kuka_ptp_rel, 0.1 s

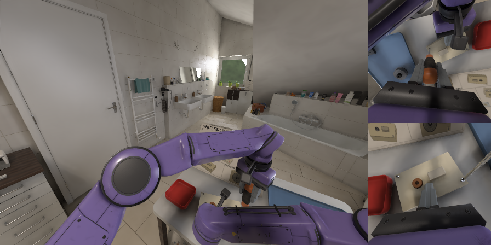R joints 101 21 74 116 17 113 80, 488 -41 56, 65 -21 -73, -31 -95 -1, 0. L joints 128 -13 64 57 107 105 164, 478 -125 208, 0 0 -100, 67 74 0, 29. Torso joints 687. Base. Camera 137 21 591, 90 21 -38, 23 -97 0

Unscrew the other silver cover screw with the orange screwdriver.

R: GRIP(0.1)
L: PTP_REL {A1 -0.12, A2 -0.17, A3 -0.34, A4 -1.69, A5 -0.46, A6 1.45, A7 -4.84}
L: GRIP(0.0)
